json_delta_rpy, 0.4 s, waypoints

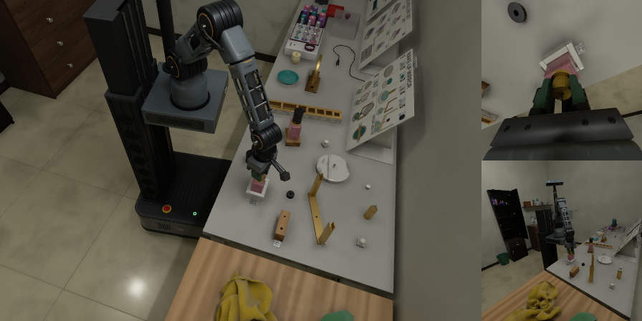R 378 -292 893, 0 0 -100, -50 -87 0, 28. Base. Camera 366 -922 1777, -6 60 -80, 99 16 5

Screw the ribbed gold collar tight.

{"arm": {"position": {"x": 0.0, "y": -0.2, "z": 0.1}, "rotation": {"roll": 0.0, "pitch": 0.0, "yaw": -1.1}, "grip": 0.45}, "base": {"forward": 0.1, "left": 0.0, "turn_left": 0.0}}
